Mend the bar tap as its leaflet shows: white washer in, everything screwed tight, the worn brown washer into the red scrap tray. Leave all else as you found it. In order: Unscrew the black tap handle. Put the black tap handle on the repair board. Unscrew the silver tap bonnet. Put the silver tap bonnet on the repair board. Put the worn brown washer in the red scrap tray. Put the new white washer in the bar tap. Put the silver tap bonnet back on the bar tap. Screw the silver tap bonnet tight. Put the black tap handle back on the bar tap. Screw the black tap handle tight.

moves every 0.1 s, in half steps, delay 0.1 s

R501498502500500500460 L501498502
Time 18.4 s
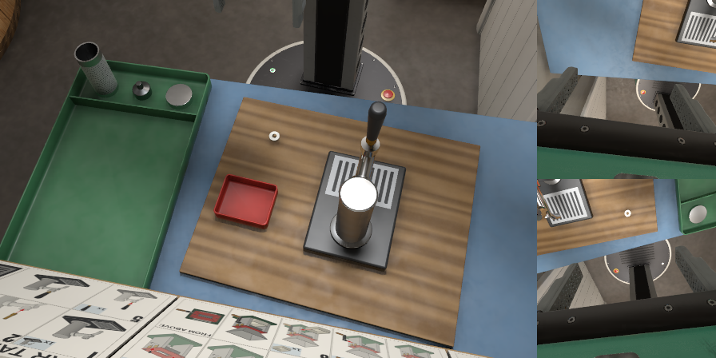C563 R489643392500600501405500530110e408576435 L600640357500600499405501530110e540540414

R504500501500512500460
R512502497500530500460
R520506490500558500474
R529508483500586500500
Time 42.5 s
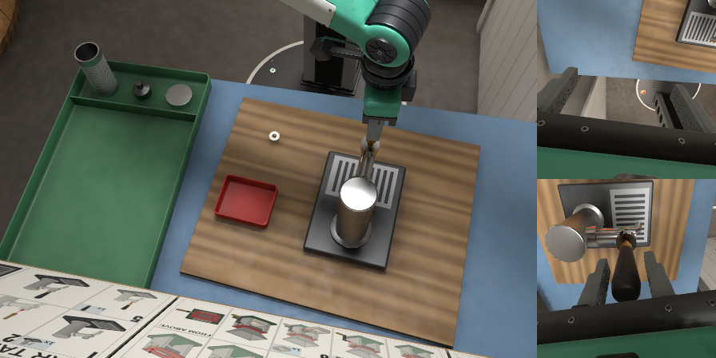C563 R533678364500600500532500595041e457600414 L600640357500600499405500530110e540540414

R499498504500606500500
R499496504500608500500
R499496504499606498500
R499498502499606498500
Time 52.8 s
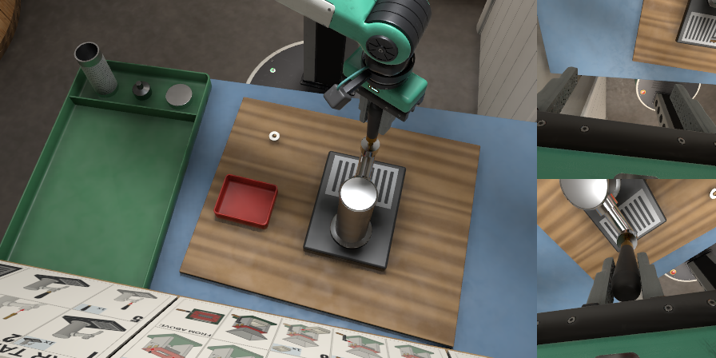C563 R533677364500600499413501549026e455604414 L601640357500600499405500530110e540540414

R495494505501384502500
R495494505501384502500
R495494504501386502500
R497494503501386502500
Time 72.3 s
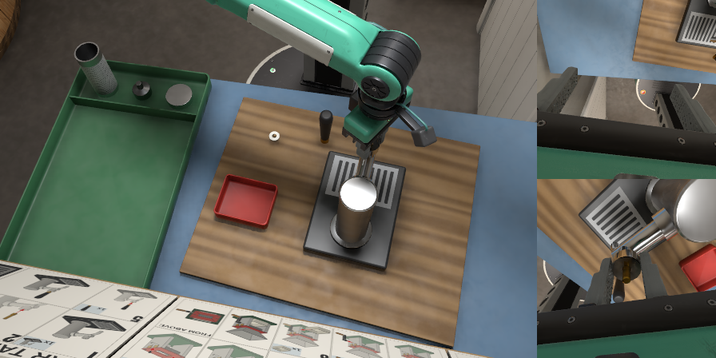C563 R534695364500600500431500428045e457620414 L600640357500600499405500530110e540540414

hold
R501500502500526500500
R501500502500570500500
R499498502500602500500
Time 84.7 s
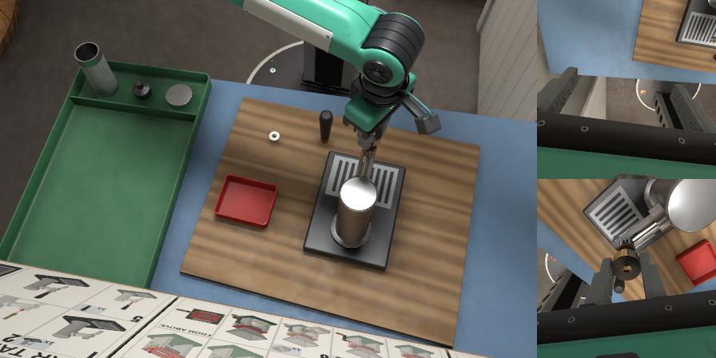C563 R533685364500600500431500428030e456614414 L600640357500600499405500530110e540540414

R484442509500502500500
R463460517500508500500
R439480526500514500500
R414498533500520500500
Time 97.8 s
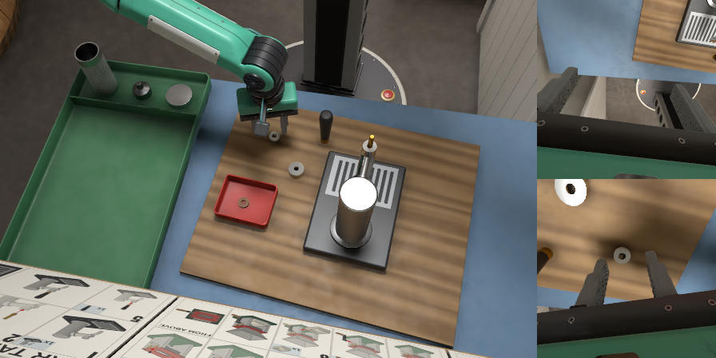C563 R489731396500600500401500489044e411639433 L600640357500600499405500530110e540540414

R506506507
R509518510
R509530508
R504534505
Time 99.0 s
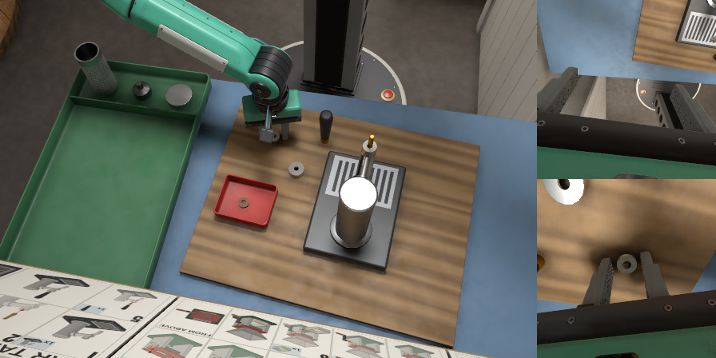C563 R490739397500600500401500489033e414644433 L600640357500600499405500530110e540540414

hold
R501498502500500500496
hold
R501498502500500500496
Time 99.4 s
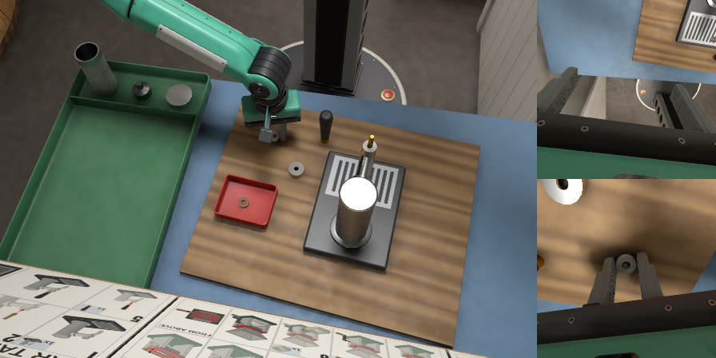C563 R491739397500600500401500489025e414644433 L600640357500600499405500530110e540540414

hold
R499498502500500500496
hold
R501496502
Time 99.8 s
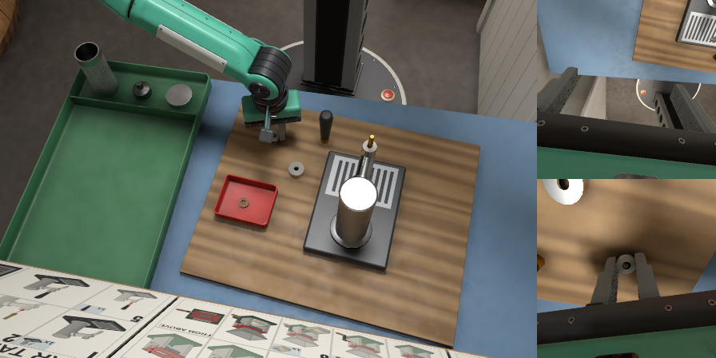C563 R490739397500600500401500489020e414644433 L600640357500600499405500530110e540540414

R501482502
R501464502
R501440502
R501422502
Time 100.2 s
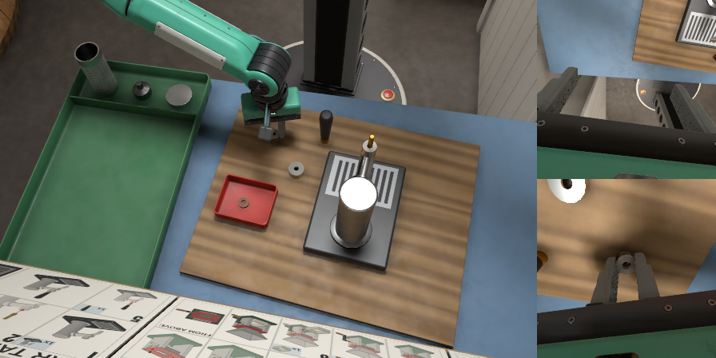C563 R491734397500600500401500489020e412640432 L600640357500600499405500530110e540540414

R499406502
R499398504
R501394502
R501396502
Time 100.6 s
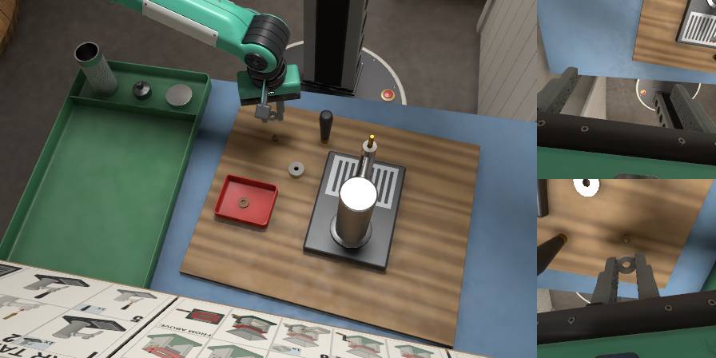C563 R491714397500600500401500489020e408629431 L600640357500600499405500530110e540540414

R508396498
R516400491
R533410478
R550422465
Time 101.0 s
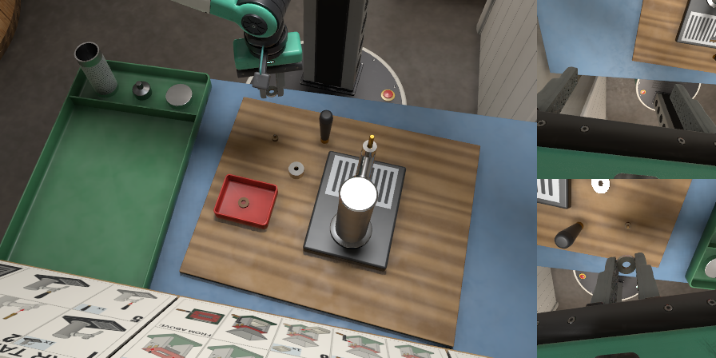C563 R493693395500600500401500489020e409619429 L600640357500600499405501530110e540540414

R567444452
R575466443
R580484439
R580492439
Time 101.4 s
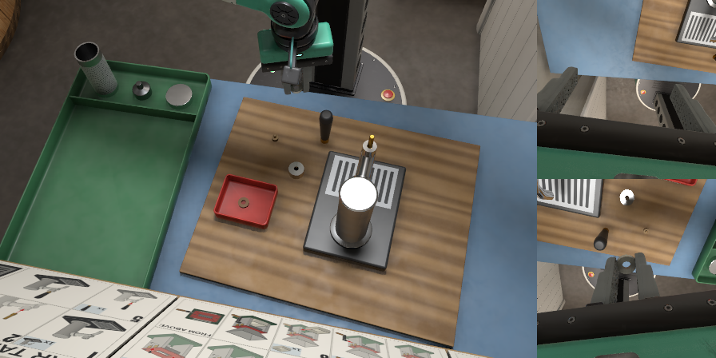C563 R507683384500600501401500489020e425615420 L600640357500600499405501530110e540540414

R582498439
R580498439
R577500442
R570502447
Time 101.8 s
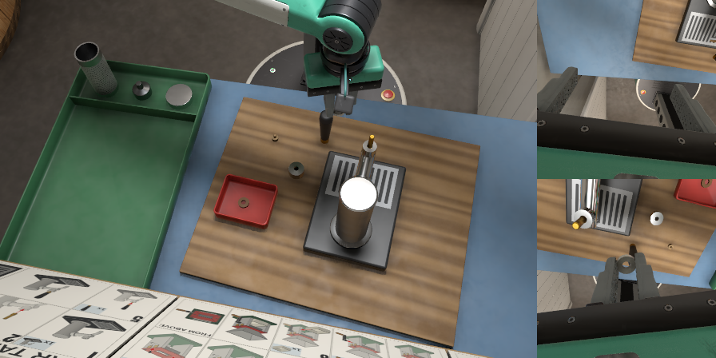C563 R524683371500600501401500489020e446616415 L600640357500600499405501530110e540540414

R548510463
R526516480
R507512494
hold
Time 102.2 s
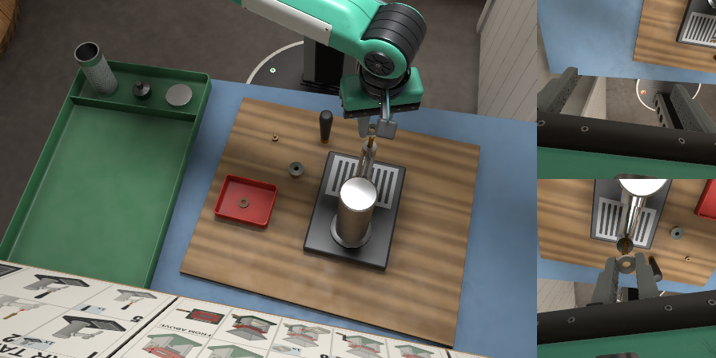C563 R534685364500600500401500489020e456618414 L601640357500600499405500530110e540540414

hold
hold
R499500502
hold
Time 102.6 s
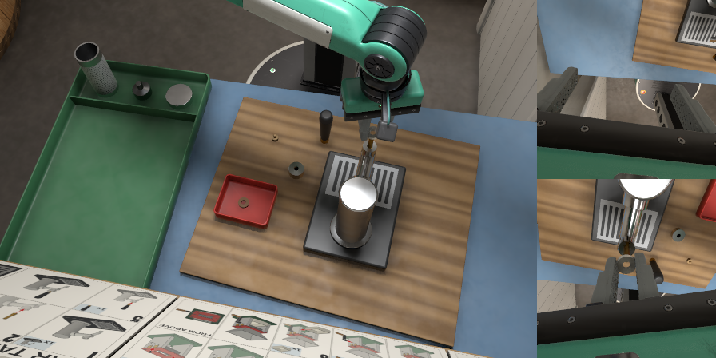C563 R534685364500600500401500489020e456618414 L600640357500600499405500530110e540540414

R499502502
R497504503
R497508503
R499510502
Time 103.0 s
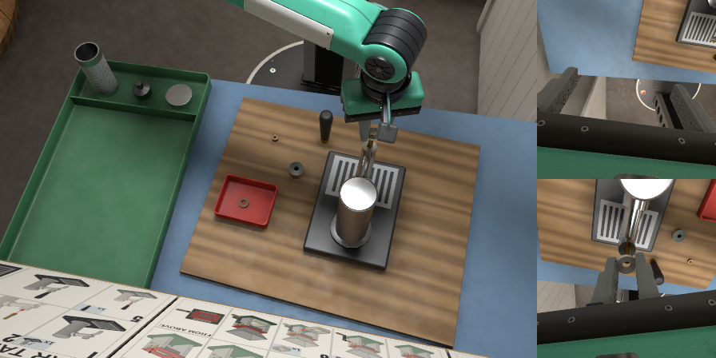C563 R534686364500600500401500489020e456618414 L600640357500600499405500530110e540540414

R499510502
R499508502500498500500
R499508502
R499510502
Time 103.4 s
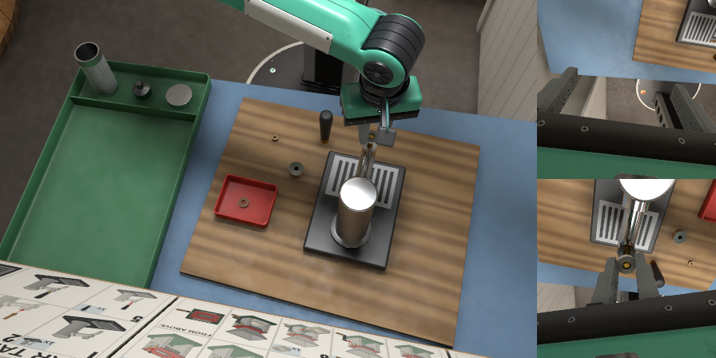C563 R534689364500600500401500488020e456620414 L600640357500600499405500530110e540540414

R499510504
R499510504
R499510502
R499510502
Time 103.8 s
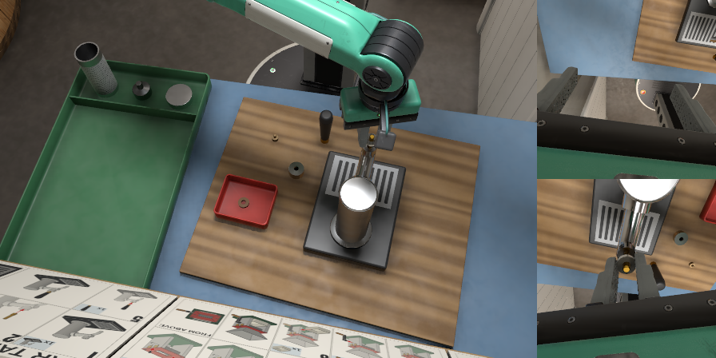C563 R534691364500600500401500488020e456621415 L600640357500600499405500530110e540540414

R499508502
R499508502
R499510502
R499508504
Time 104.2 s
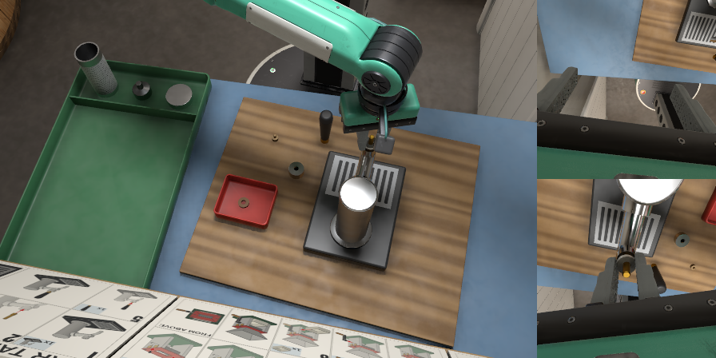C563 R534694364500600500401500488020e457622415 L600640357500600499405500530110e540540414

R499506504
R499504502
R499498502
hold
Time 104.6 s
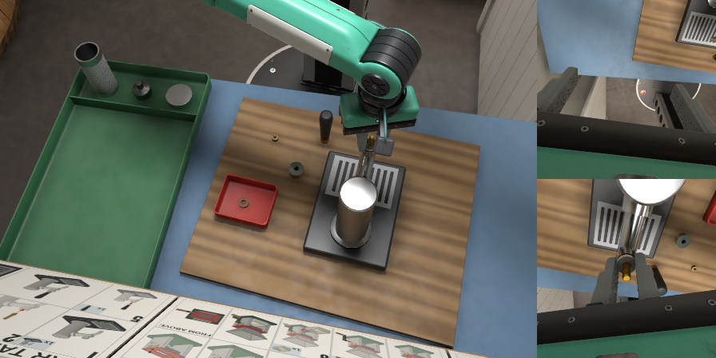C563 R534695364500600500401500488020e457623415 L600640357500600499405500530110e540540414

hold
hold
hold
hold
R499498502500500500530
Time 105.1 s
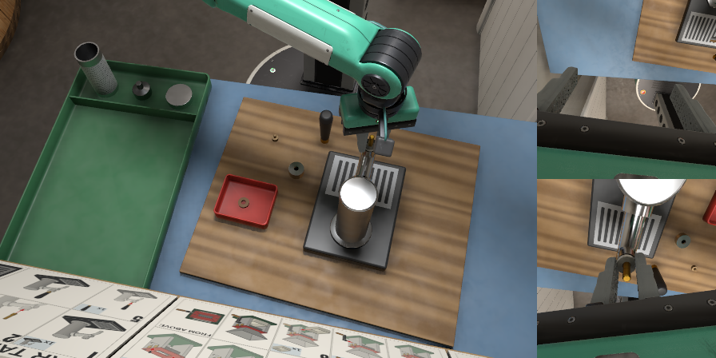C563 R534695364500600500401500488020e457623415 L600640357500600499405500530110e540540414

hold
hold
hold
hold
R499488504
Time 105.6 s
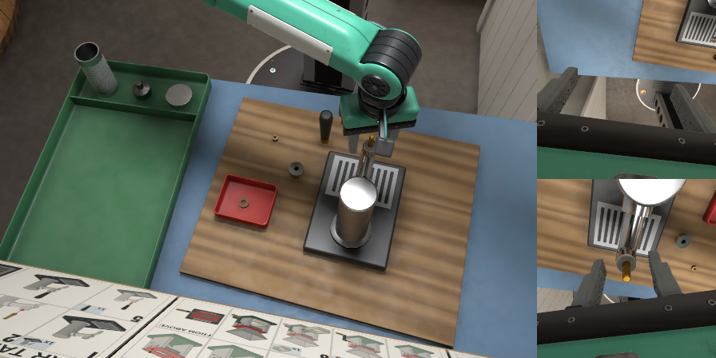C563 R534695364500600500401500488050e457623415 L600640357500600499405500530110e540540414

R499472504
R497456503
R495446504
R484450509
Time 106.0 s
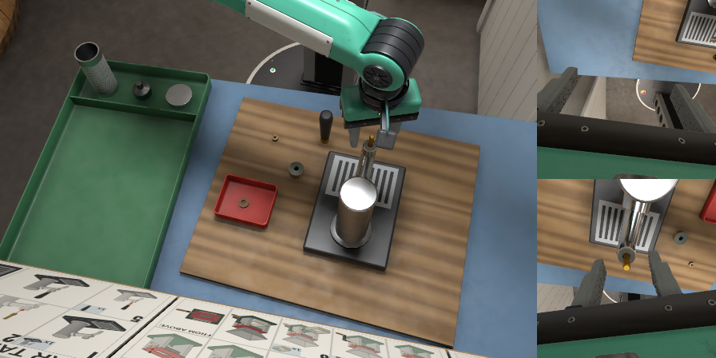C563 R534687364500600500401500488050e456618414 L600640357500600499405500530110e540540414

R465462516
R443480525
R421496531
R410510536
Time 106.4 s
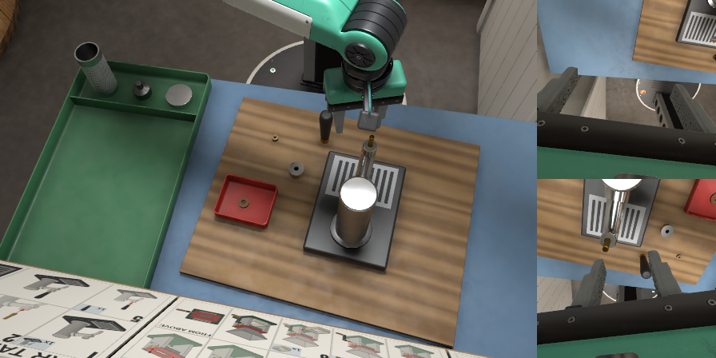C563 R523683368500600500401500488050e443615416 L600640357500600499405500530110e540540414

R405520538
R414538535
R429562529
R454584521
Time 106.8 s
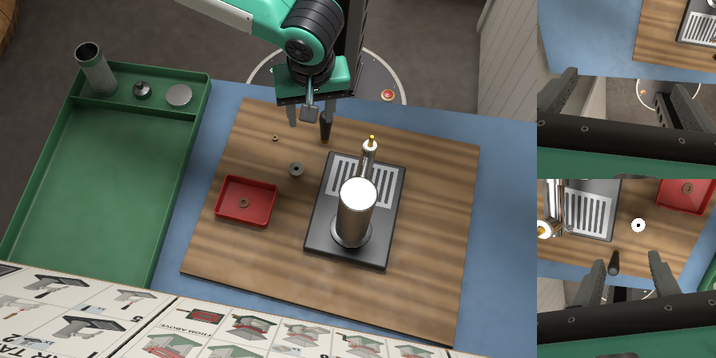C563 R505691375500600500401500488050e426619421 L600640357500600499405500530110e540540414

R474596512
R491602507
R499604502
R499600502
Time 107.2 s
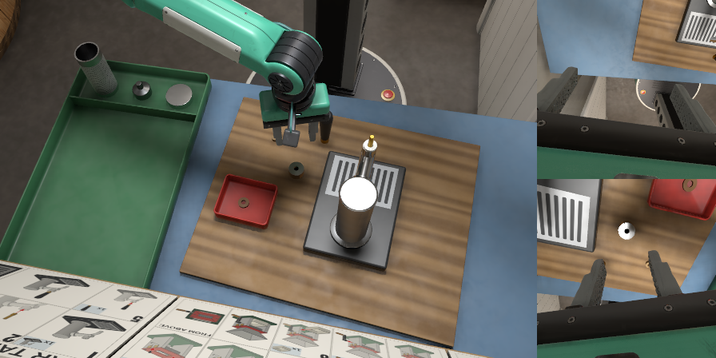C563 R502712376500600500401500488050e426630423 L600640357500600499405500530110e540540414

R499594502
R499578502
R501558502
R498532501
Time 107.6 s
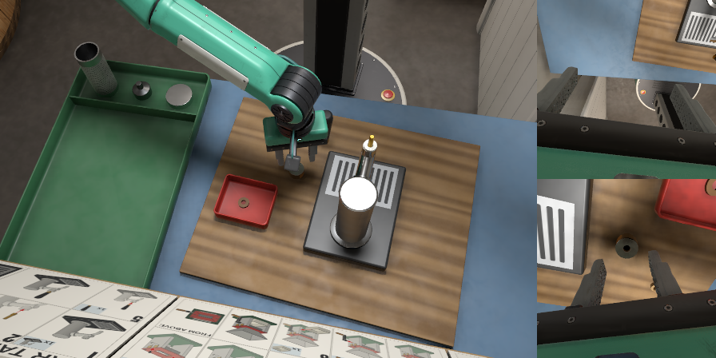C563 R502729376500600500401500488050e430639424 L600640357500600499405500530110e540540414

R499512502
hold
hold
R499500502
R499510502
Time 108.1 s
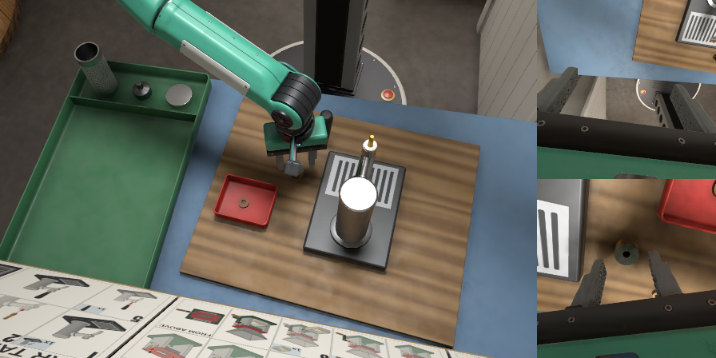C563 R502731376500600500401500488050e430641424 L600640357500600499405500530110e540540414

R499522502
R501530502
R501532502
R501526504
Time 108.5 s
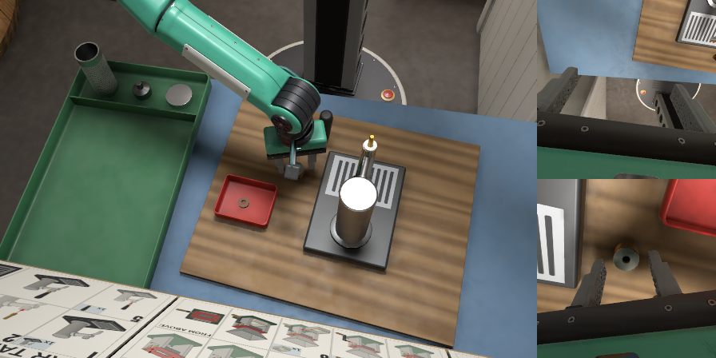C563 R502736376500600500401500488050e432644425 L600640357500600499405500530110e540540414

R499516502
R499506502
hold
hold
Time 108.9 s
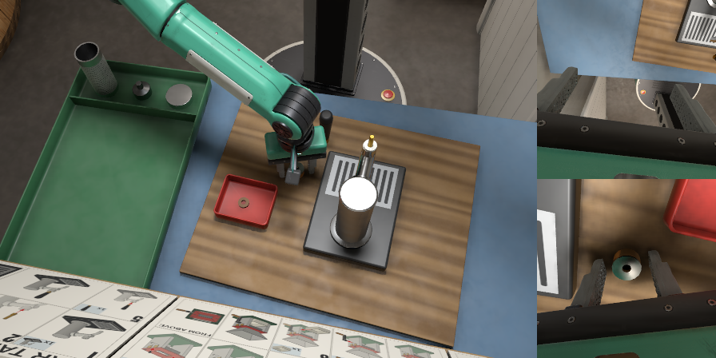C563 R502739376500600500401500488050e433645425 L600640357500600499405500530110e540540414

R499498502500500500460
R499498502500500500460
R499498502500500500460
R499498502500502500469
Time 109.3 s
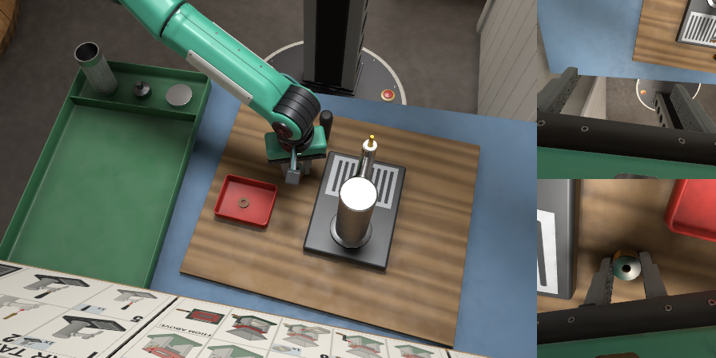C563 R502739376500600500401500488030e433645425 L600640357500600499405500530110e540540414

hold
hold
R501490502
R501474502500498500500
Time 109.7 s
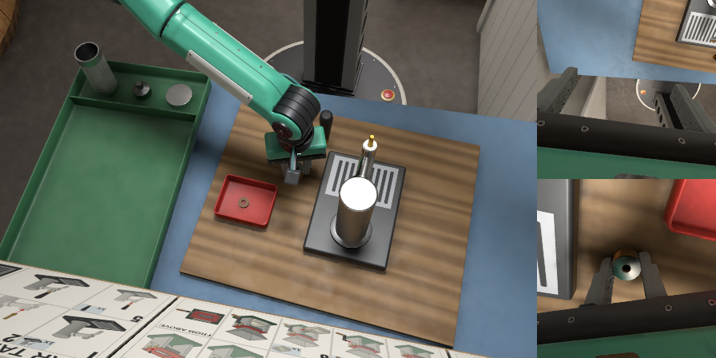C563 R502739376500600500401500489030e433645425 L600640357500600499405500530110e540540414

R499450502500494500500
R499428502500488500500
R499410502500482500500
R501400502500478500500
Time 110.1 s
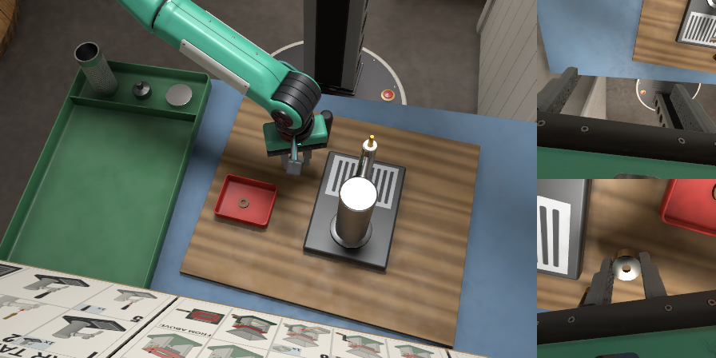C563 R502726376500600500402500481030e429637424 L600640357500600499405500530110e540540414

R499394502500476500500
R501394504500476500500
R501394504500476500500
R501394502500476500500
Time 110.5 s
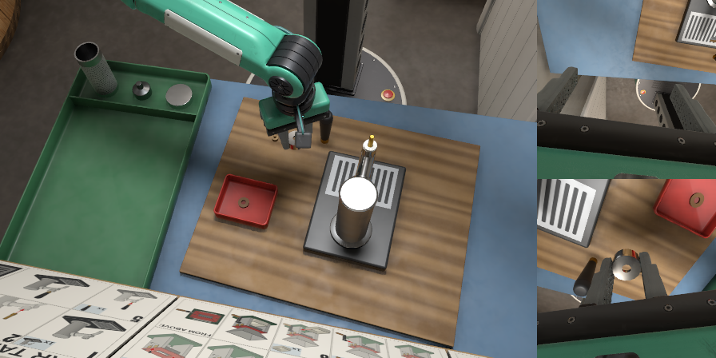C563 R502704376500600500407500464030e424624422 L600640357500600499405500530110e540540414

R512396499500474500500
R529404492500472500500
R553422483500470500500
R575448472500470500500
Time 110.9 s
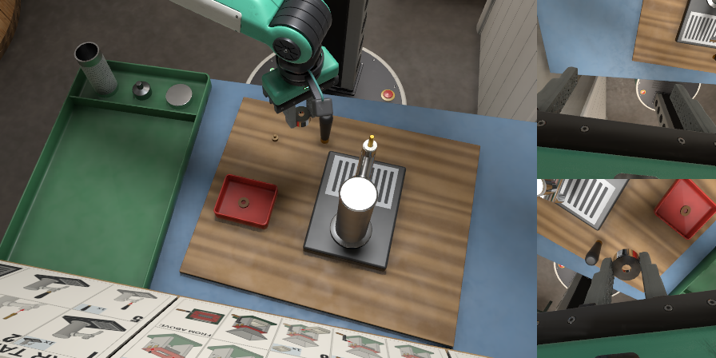C563 R508684374500600500416500446030e427614419 L600640357500600499405501530110e540540414

R591470468501472502500
R596488466500474500500
R589500468500478500500
R573510473498482499500
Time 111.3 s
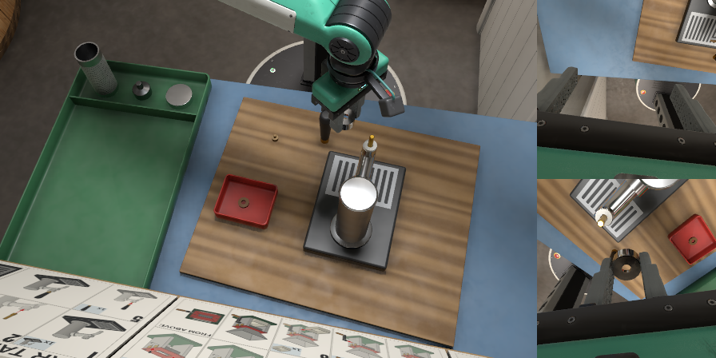C563 R527681367500600501428501431030e448613415 L601640357500600499405500530110e540540414

R549518484498488499500
R521526494
R502524499
hold
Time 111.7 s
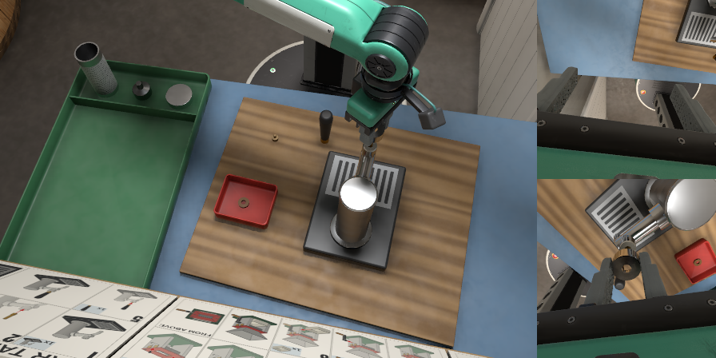C563 R534686364500600500431500427030e456616414 L600640357500600499405500530110e540540414

R497502503
hold
hold
hold
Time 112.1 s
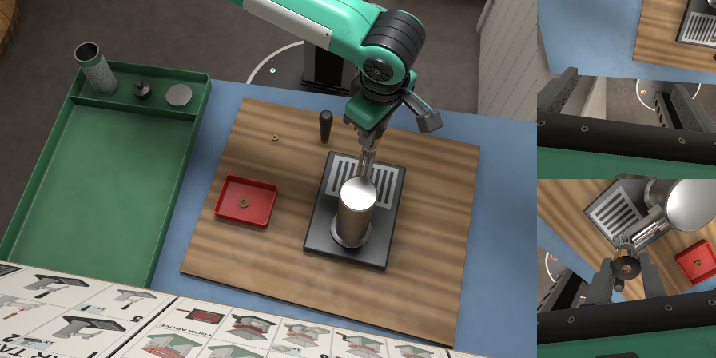C563 R534686364500600500431500427030e456616414 L600640357500600499405500530110e540540414

hold
hold
R497498505
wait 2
R499498502
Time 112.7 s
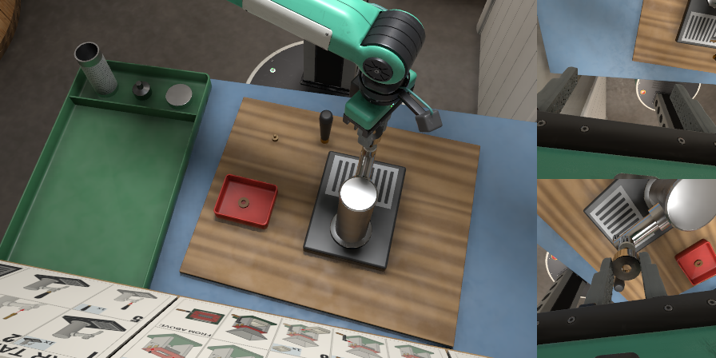C563 R534686364500600500431500427030e456616414 L600640357500600499405500530110e540540414

hold
R499500502
R499502502
R499504502
R499506502
R499510502
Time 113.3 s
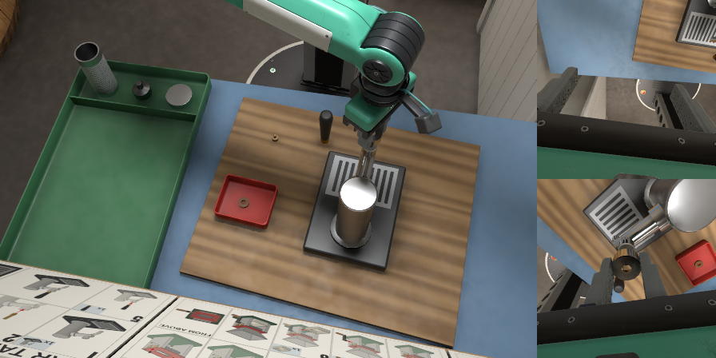C563 R534688364500600500431500427030e456617414 L600640357500600499405500530110e540540414

R499510502
R499508502
R499508502
R499510502
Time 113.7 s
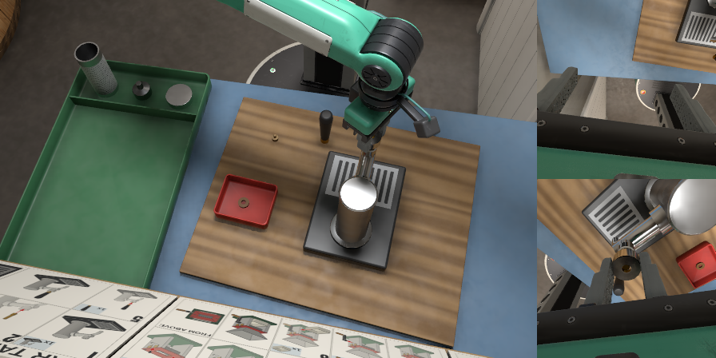C563 R534690364500600500431500427030e456619414 L600640357500600499405500530110e540540414

R499510502
R499508504
R499508504
R499510502
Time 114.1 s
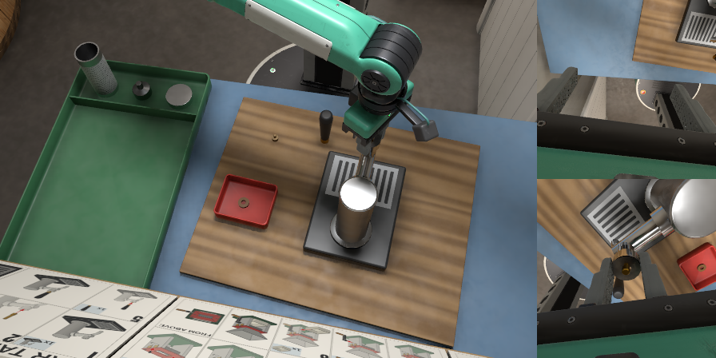C563 R534693364500600500431500427030e457620414 L600640357500600499405500530110e540540414

R499510502
R499508502
R499504502
R499502502
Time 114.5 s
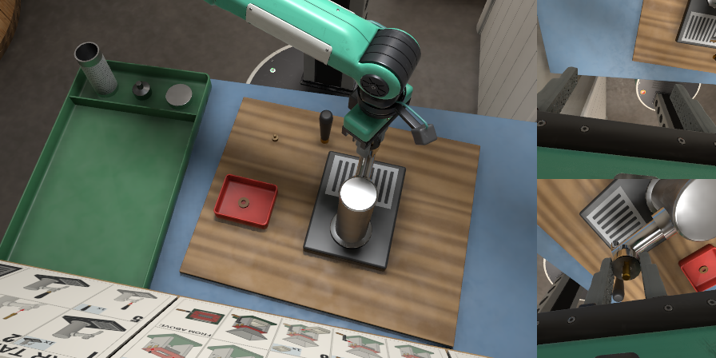C563 R534695364500600500431500427030e457621415 L600640357500600499405500530110e540540414

R499498502
hold
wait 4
R499498502500508500500
R499498502500546500500
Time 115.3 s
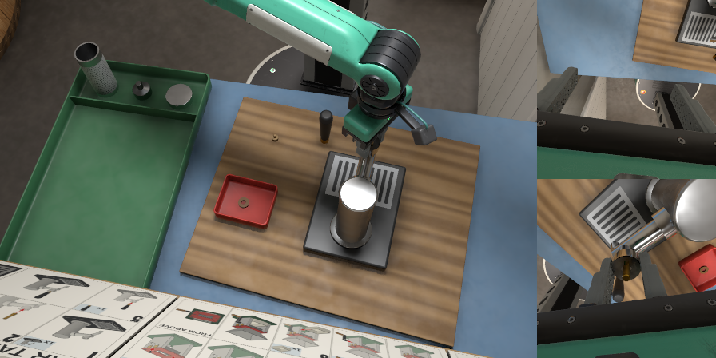C563 R534695364500600500430500429030e457621415 L600640357500600499405500530110e540540414

R499498502500588500500
R499498502500610500500
R499498502500614500500
R499498502500614500500
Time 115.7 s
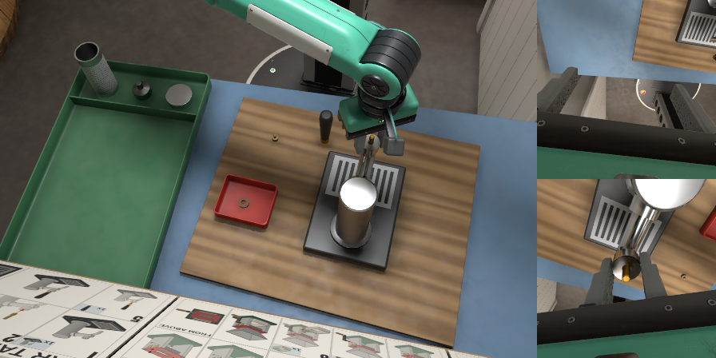C563 R534695364500600500400500492030e457622415 L600640357500600499405500530110e540540414

R499498502500614500500
R499498502500614500500
R499498502500614500500
R499498502500614500500
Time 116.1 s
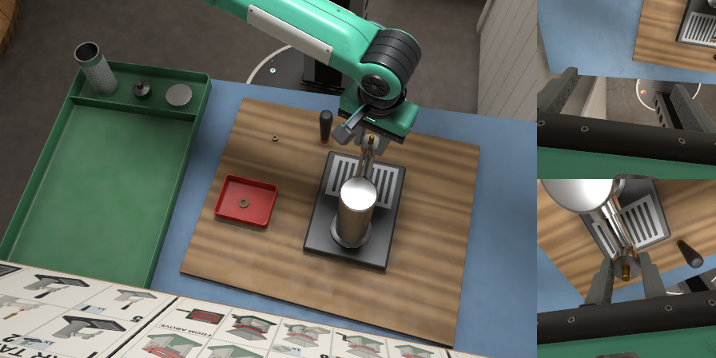C563 R534695364500600500426500567030e457622415 L600640357500600499405500530110e540540414

R499498502500616500500
R499498502499614498500
R499498502499614498500
R499500502500614500500
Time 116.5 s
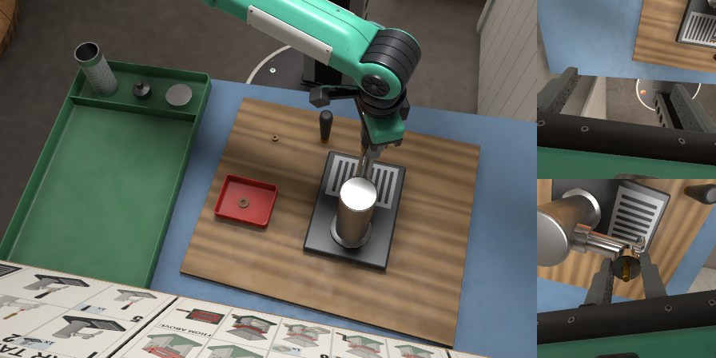C563 R534695364500600500500500600030e457623415 L600640357500600499405500530110e540540414

R499500502500616500500
R498500501499616498500
R498500501499614498500e499520504
R498500501499614498500
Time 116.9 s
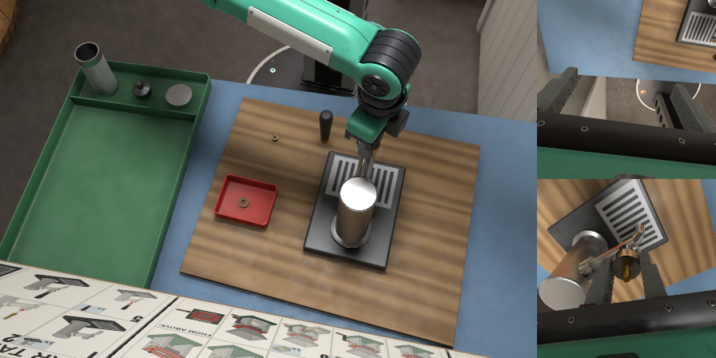C563 R534695364500600500574500567030e457625415 L600640357500600499405500530110e540540414

R498500501499614498500
R498500501499614498500
R498500501499614498500
R498500501499616498500
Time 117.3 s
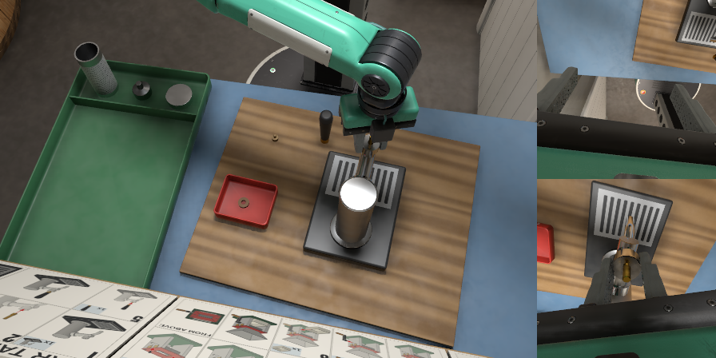C563 R534695364499600500600501492030e457627416 L600640357500600499405500530110e540540414

R498500501499616498500
R498500501499614498500
R496500501499614498500
R496500501499616498500
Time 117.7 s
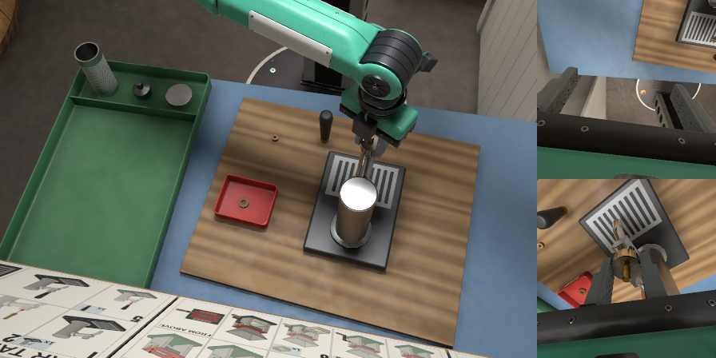C563 R534695364499600500561501421030e457629416 L600640357500600499405500530110e540540414

R496500501499616498500
R496500501499614498500
R496500501499606498500
R496500501498568499500
